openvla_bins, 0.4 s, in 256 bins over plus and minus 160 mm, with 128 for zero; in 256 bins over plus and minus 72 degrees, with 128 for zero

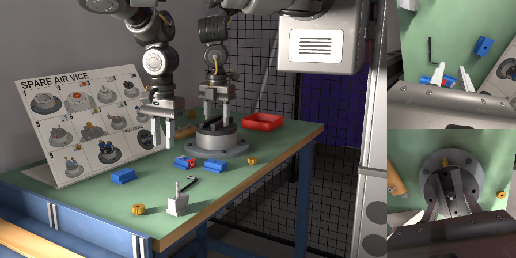R 74 -26 1312, 2 96 28, 82 14 -55, 56. L -78 33 1060, 1 96 27, -83 -14 54, 32. Base. Camera 427, -2 -96 -27

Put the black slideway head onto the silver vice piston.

128 130 129 128 128 128 97 128 128 128 128 128 128 75 128 128 128
